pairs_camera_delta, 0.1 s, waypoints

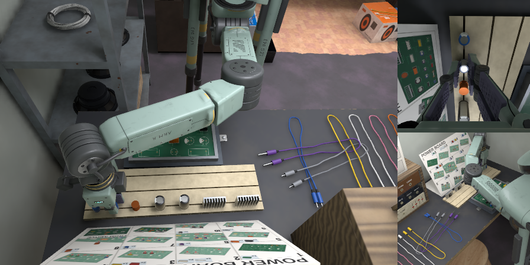R -205 172 666, -5 58 81, -8 -81 58, 13. Base. Camera 694, 6 -59 -81

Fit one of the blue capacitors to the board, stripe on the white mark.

position x=+2 y=-5 z=-6 rotation rx=-0.5 ry=-0.5 rz=+0.3 grip=-13 | base forward=+1 left=+0 turn_left=+0.0
